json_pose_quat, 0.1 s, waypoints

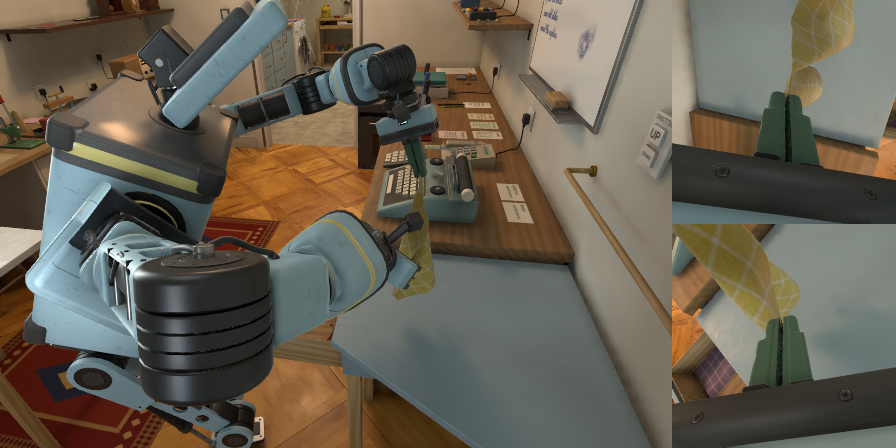R 508 -170 981, 56 54 -63, 56 -80 -19, 2. L 572 -36 1111, 26 -25 -93, -83 44 -35, 2. Base. Camera 312 -733 1459, 10 83 -55, 99 -14 -4
{"right": {"position": [0.508, -0.170, 0.981], "rotation": [0.208, -0.873, -0.234, -0.375], "gripper": 0.002}, "left": {"position": [0.572, -0.036, 1.111], "rotation": [0.049, -0.497, 0.848, -0.178], "gripper": 0.002}, "base": [0.000, 0.000, 0.000]}

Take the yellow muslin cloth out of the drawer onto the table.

{"right": {"position": [0.484, -0.176, 0.991], "rotation": [0.207, -0.887, -0.269, -0.315], "gripper": 0.000}, "left": {"position": [0.566, -0.029, 1.098], "rotation": [0.015, -0.478, 0.863, -0.163], "gripper": 0.000}, "base": [-0.001, 0.000, 0.000]}
